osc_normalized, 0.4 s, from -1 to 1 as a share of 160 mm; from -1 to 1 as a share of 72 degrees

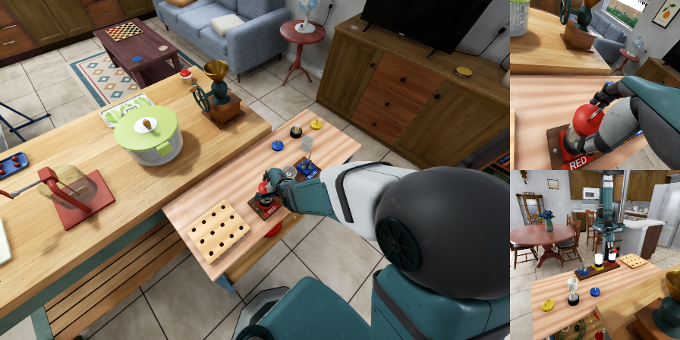R 245 473 137, -19 23 -96, 71 71 3, 62, tips 15 8 124, 24 85 126, 6 85 125. Base. Head 50 57. Camera -15 226 805, 35 42 -84, 77 -64 0

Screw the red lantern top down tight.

[-0.014, 0.005, -0.005, -0.163, -0.370, 0.509, -0.29, 0.000, 0.000, 0.000, 0.000, 0.000, 0.000, 0.000, 0.000, 0.000, 0.000, 0.000, 0.000, 0.000, 0.000]
